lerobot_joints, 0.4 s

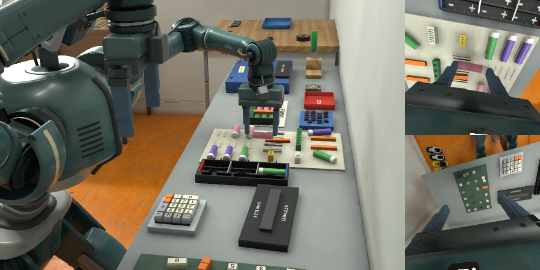R joints 160 52 -117 102 -44 112 -131, 319 -264 327, 0 0 -100, 0 100 0, 110. L joints 115 63 -110 107 -79 89 -51, 433 309 68, 0 0 -100, -100 6 0, 64. Torso joints 264. Base. Camera 564 -907 577, -21 89 -39, 98 22 -4
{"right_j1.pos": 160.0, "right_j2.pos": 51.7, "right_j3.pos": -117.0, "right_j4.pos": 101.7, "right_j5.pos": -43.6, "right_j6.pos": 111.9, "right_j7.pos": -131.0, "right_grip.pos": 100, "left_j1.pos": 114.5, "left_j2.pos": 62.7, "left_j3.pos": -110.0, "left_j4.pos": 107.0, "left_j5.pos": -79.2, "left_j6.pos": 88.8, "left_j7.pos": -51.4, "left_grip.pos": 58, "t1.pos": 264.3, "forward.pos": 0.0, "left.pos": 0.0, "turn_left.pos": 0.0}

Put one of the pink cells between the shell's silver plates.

{"right_j1.pos": 160.0, "right_j2.pos": 51.6, "right_j3.pos": -116.9, "right_j4.pos": 101.6, "right_j5.pos": -43.5, "right_j6.pos": 112.0, "right_j7.pos": -131.0, "right_grip.pos": 100, "left_j1.pos": 114.2, "left_j2.pos": 51.3, "left_j3.pos": -108.4, "left_j4.pos": 114.2, "left_j5.pos": -76.0, "left_j6.pos": 84.4, "left_j7.pos": -30.6, "left_grip.pos": 49, "t1.pos": 263.7, "forward.pos": -0.2, "left.pos": 0.2, "turn_left.pos": 0.0}
